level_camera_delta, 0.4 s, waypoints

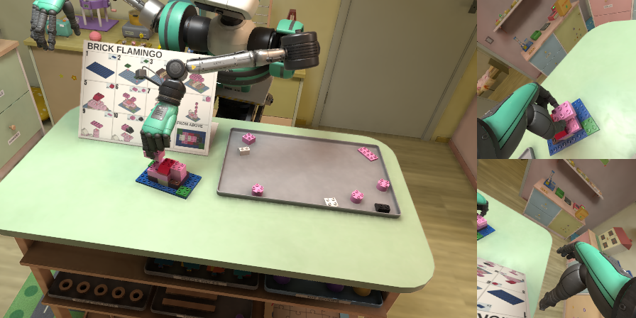R -455 393 965, 0 100 0, -29 0 -96, 96, tips 15 -12 123, 21 106 124, 4 106 125, -13 107 122, -28 104 102. L -181 604 754, 1 100 0, 38 0 92, 15, tips 15 -24 124, 15 -64 125, 6 -45 62, -10 -43 56, -22 -42 51. Base. Camera 1499, 5 63 77, 100 -7 0

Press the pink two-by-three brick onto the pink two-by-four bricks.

R500500500500500500500t500500500 L501519501500500500485t503469488i506531486m500500500r500500499l501501500 B500500500
